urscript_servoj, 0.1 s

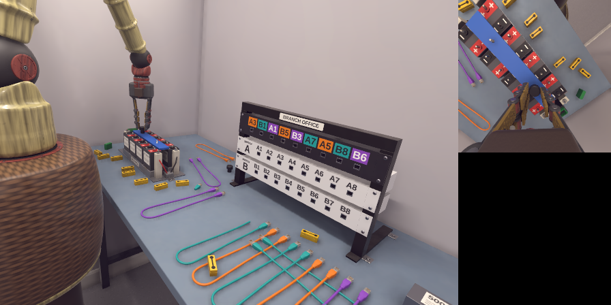R joints -27 15 33 94 1 38 164, 517 253 149, 0 1 -100, -67 74 0, 26. Torso joints 316. Base. Camera -89 -748 440, 73 60 -33, 65 -75 9
servoj([-0.4735, 0.2655, 0.5747, 1.6326, 0.0102, 0.6605, 2.8703])
rq_move(205)
set_torso([0.316])
set_base([0.000, 0.000, 0.0000])

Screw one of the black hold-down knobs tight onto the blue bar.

servoj([-0.4719, 0.2673, 0.5749, 1.6315, 0.0096, 0.6608, 2.8637])
rq_move(185)
set_base([0.000, 0.000, 0.0001])
